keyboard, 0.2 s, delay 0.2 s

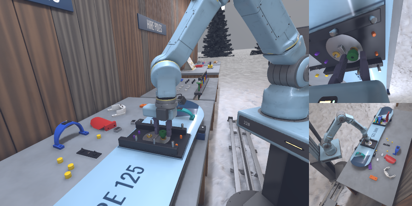R 25 243 450, -1 100 0, 89 1 -46, 32. Base. Camera 325, -2 30 95, 100 7 0

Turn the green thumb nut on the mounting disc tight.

> a2 w6 q25
